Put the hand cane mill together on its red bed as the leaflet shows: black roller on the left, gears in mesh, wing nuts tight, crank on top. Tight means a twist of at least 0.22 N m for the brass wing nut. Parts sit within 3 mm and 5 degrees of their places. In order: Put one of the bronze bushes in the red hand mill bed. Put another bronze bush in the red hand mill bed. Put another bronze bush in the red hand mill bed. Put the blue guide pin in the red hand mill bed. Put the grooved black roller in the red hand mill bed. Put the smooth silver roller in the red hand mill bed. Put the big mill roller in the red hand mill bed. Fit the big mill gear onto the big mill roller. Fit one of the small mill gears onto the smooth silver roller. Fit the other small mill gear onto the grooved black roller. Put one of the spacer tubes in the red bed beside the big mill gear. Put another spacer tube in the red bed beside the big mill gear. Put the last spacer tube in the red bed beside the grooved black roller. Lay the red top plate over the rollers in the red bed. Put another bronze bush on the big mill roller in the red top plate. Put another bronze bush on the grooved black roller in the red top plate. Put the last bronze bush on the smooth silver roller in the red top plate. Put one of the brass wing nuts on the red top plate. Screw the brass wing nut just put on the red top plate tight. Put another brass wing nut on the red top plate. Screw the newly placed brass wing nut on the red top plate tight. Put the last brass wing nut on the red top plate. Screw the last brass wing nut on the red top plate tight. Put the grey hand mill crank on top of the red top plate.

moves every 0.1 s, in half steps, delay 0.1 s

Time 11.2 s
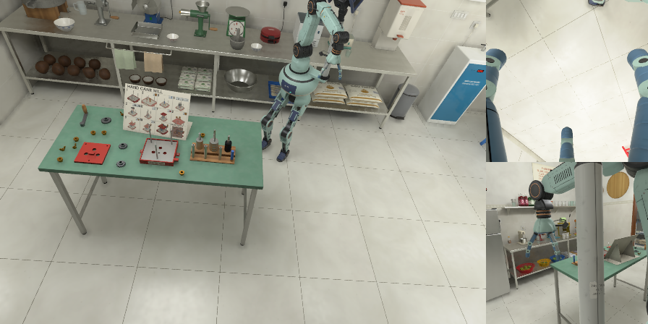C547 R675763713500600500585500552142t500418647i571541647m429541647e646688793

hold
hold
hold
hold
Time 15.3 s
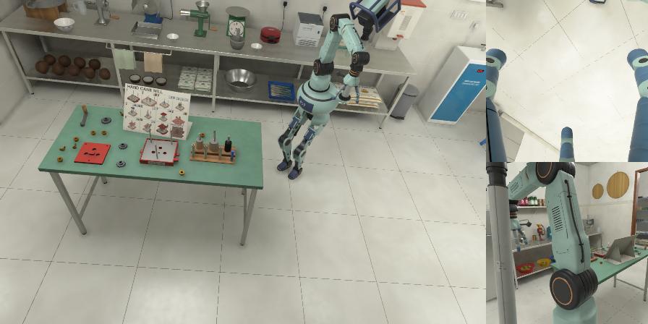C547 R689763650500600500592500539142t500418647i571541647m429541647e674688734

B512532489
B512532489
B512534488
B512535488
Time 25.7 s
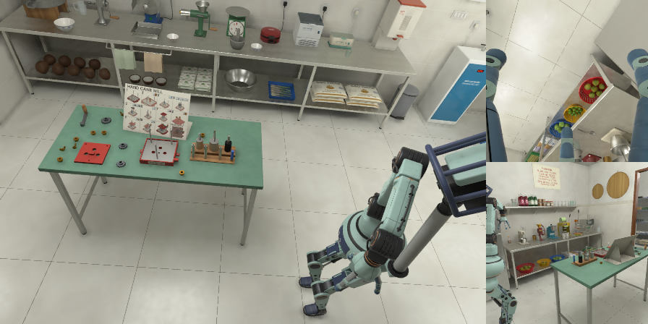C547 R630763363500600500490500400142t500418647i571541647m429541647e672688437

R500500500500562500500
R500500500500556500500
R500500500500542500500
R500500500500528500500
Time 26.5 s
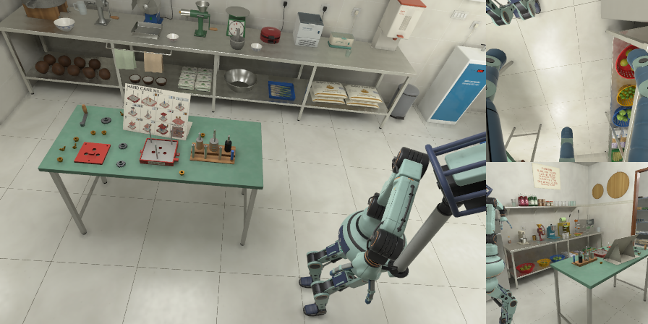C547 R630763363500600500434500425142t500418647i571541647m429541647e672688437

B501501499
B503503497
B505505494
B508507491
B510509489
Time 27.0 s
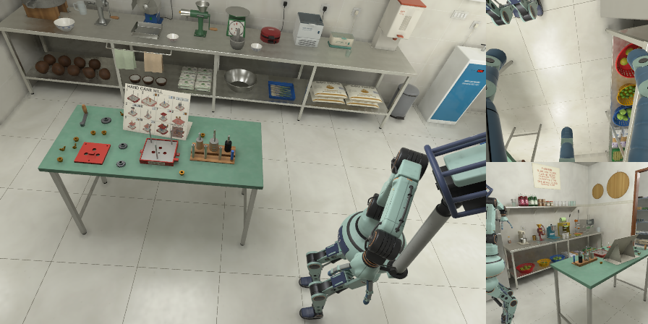C547 R628763362500600500433500425142t500418647i571541647m429541647e671688436

B512510487
B514512484
B517514481
B519516479
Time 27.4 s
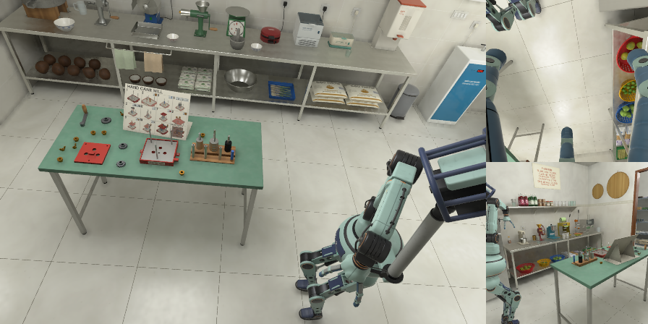C547 R618763360500600500430500428142t500418647i571541647m429541647e665688432

B521518477
B522520475
B524521473
B526522471
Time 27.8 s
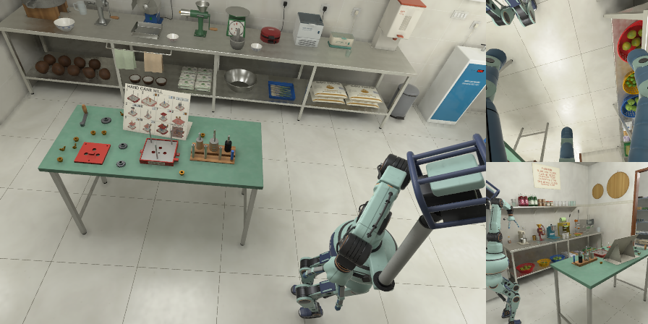C547 R602763357500600500425500434142t500418647i571541647m429541647e655688426

B528524469
B530525467
B532527466
B534528464
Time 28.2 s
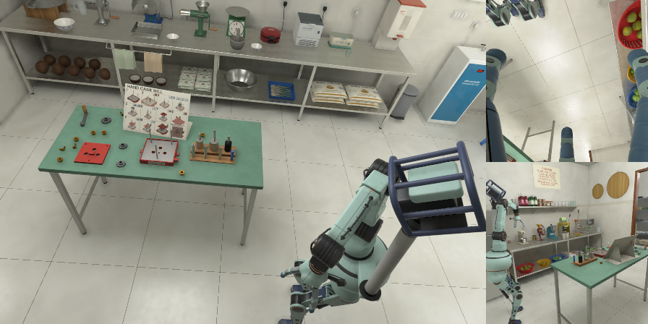C547 R580763355500600500419500441142t500418647i571541647m429541647e640688419

B535529461
B536530460
R500500500 B537532459
B539533457
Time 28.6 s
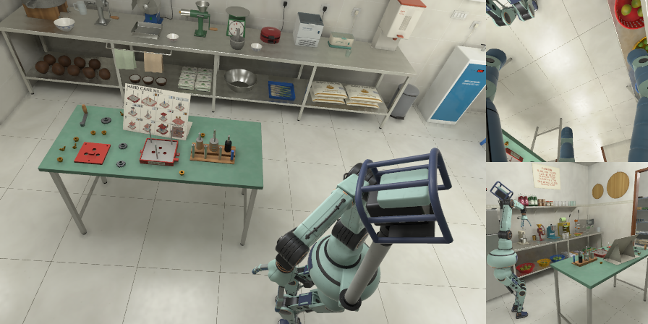C547 R554763355500600500413500451142t500418647i571541647m429541647e621688412

B540533456
B542534455
B543535454
B543536453
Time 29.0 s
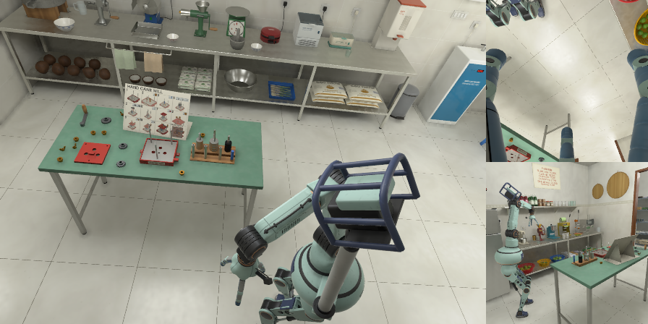C547 R523763359500600500407500464142t500418647i571541647m429541647e598688406

B544537452
B545537451
B545537451
B546537450
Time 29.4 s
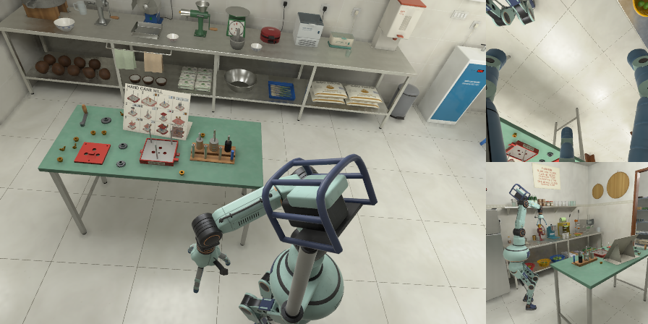C547 R491763369500600500402500478142t500418647i571541647m429541647e573688404

B546537450
B546538450
B546538450
B546538450
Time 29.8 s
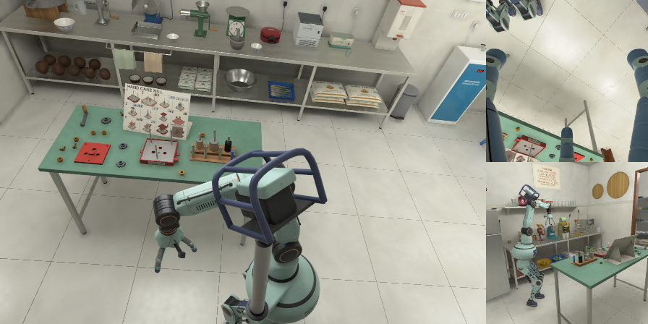C547 R460763383500600500400500494142t500418647i571541647m429541647e546688406

B546538450
B546538450
B546538450
B544536452
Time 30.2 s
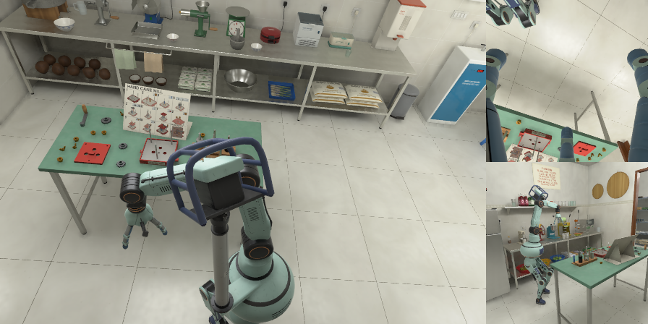C547 R432763403500600500400500509142t500418647i571541647m429541647e520688411

B544536452
B543536453
B542535454
B541534455
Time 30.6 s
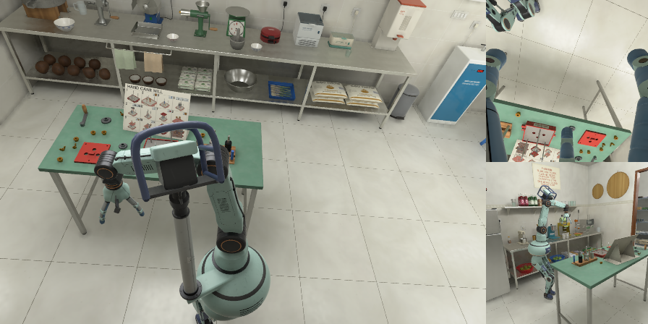C547 R408763425500600500403500524142t500418647i571541647m429541647e496688421

B541534455
B540533456
B538531459
B537531460
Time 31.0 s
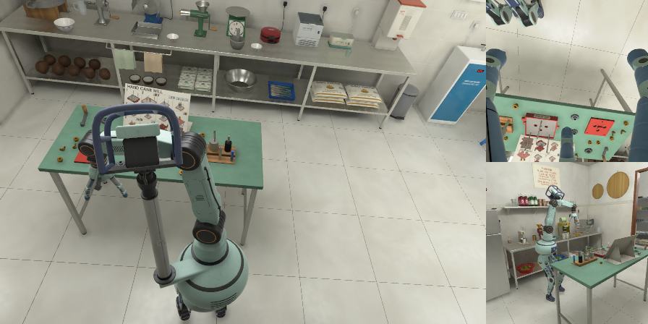C547 R388763448500600500407500537142t500418647i571541647m429541647e475688432

B535530461
B533528463
B532527465
B531526467
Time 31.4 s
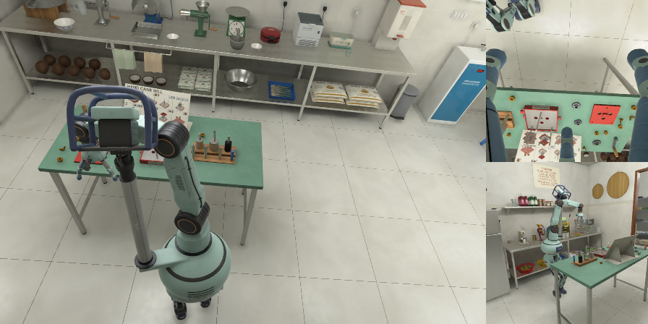C547 R375763470500600500412500547142t500418647i571541647m429541647e459688445

B529525468
B527523470
B524521473
B522519475
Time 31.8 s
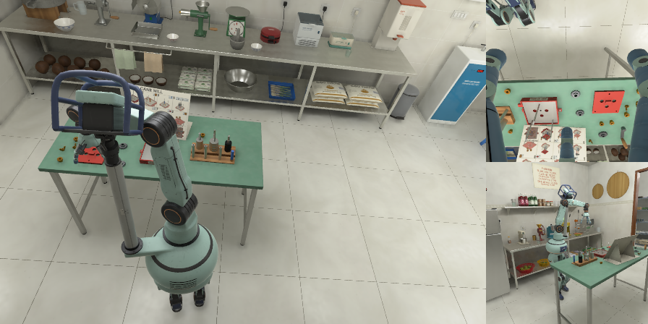C547 R365763490500600500417500555142t500418647i571541647m429541647e446688456

B521518477
B519516479
B517515481
B514513484
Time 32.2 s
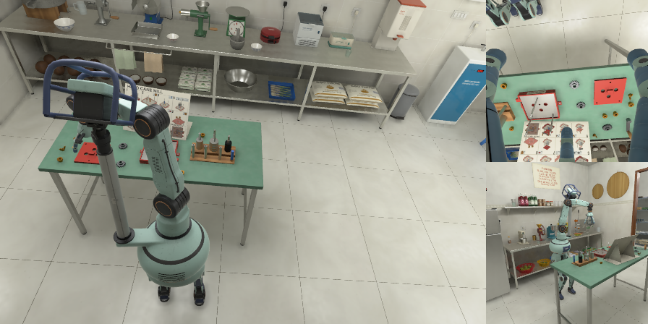C547 R360763504500600500421500561142t500418647i571541647m429541647e438688466

B512511486
B510509489
B508507491
B506505494
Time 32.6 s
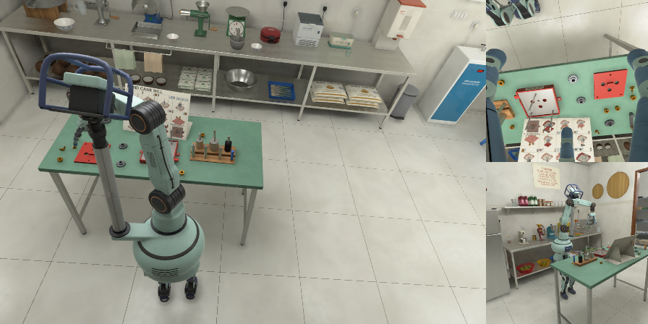C547 R357763513500600500423500564142t500418647i571541647m429541647e433688472

B504503496
hold
hold
hold
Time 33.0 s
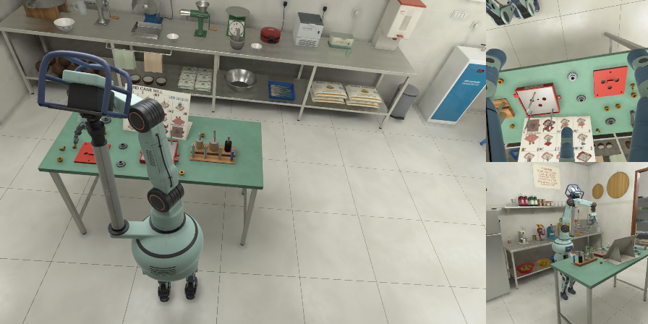C547 R357763515500600500424500565142t500418647i571541647m429541647e431688474

R518516506500502500500
R538534516500506500500t500505500i495497500m505497500
R561550525500510500500t500512500i490494500m510494500
R577564530500512500500i490494500m510494500
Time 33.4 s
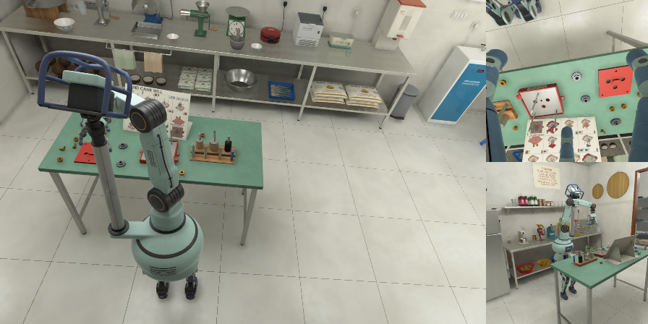C547 R362768517500600500426500567141t500421647i568539647m432539647e433688473

R585572533500514500500t500510499i491495499m509495499
R587574534500514500500t500506500i491495500m509495500
R588576533501514498500t500505500i490495500m510495500
R588574533501514498500t500505500i490494500m510494500
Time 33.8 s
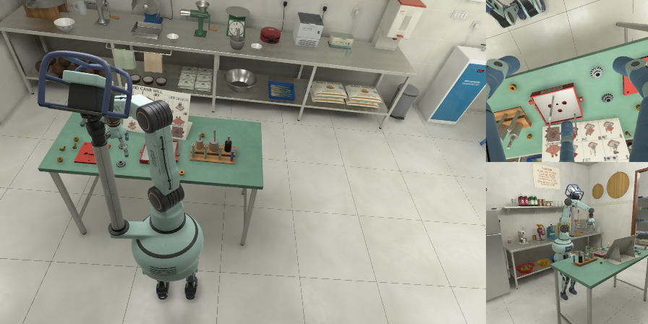C547 R381785524499600499433500575114t500434647i556532647m444532647e439687472

R585572533501512498500t500507500i490494500m510494500
R585574533501512498500t500508500i490494500m510494500
R587576534501514498500t500508500i490494500m510494500
R585576533501514498500t500508500i490494500m510494500
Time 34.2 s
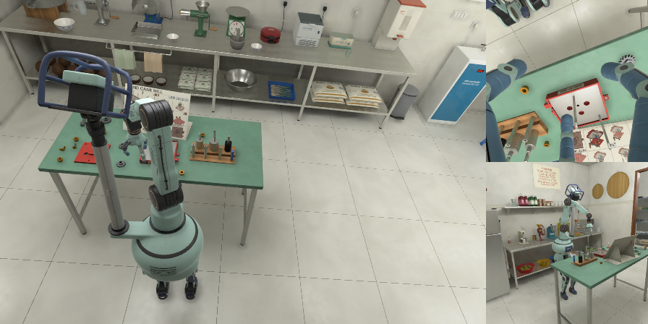C547 R400801531500600499441500581090t500442647i544525647m456525647e440687474

R587576534501514498500t500508500i490494500m510494500
R587574534503514500500t500509500i489494500m511494500
R588576533501514498500t500511500i489494500m511494500
R587574534501514498500t500512500i495497500m505497500
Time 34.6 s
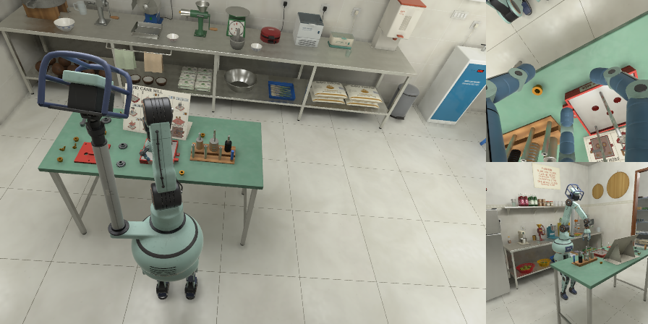C547 R419818539499600500450500587065t500452647i532518647m468518647e439690484

R587576534501514498500t500512500i495497500m505497500
R585576533501514498500t500512500i497498500
R581572532501512498500t500502500i495497499m505497499
R573564529501510498500t500509497i486492495m514492495
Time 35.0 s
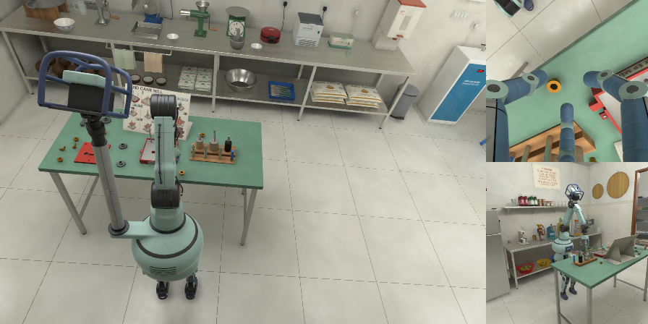C547 R438835546499600499460501592046t500467647i526515647m474515647e442697500

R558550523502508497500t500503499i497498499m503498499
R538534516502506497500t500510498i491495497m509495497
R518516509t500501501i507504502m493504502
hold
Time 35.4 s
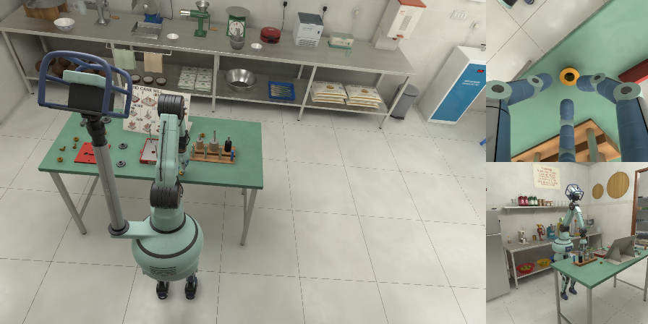C547 R449844550500600500465500594029t500473645i518510644m482510644e447705511

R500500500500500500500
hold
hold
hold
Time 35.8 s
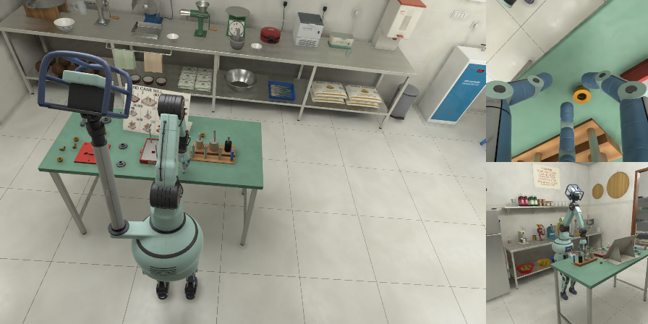C547 R449844550500600500465500594040t500472646i524514646m475514646e448705511

hold
R501486518500512500500
R504470538500524500500
R508458553500536500500
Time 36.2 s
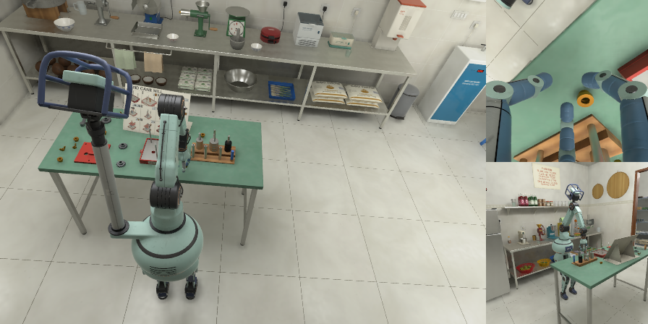C547 R450842553500600500471500596041t500472646i525514646m475514646e448705511

R509454562500542500500
R506472552500542500500
R505500536500538500500
R503530520500522500500
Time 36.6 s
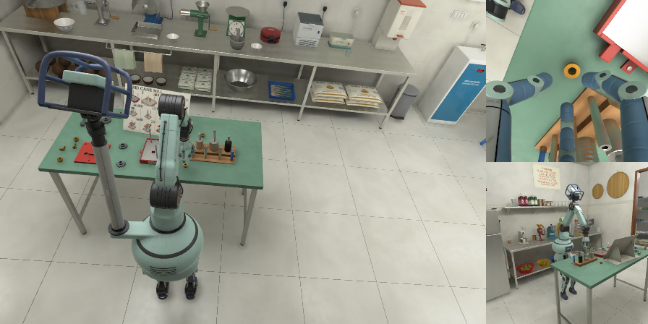C547 R451835564500600500501500600041t500472646i525514646m475514646e448704510

R501548508501508498500
R500550500
R500542497502500501500
R500524500
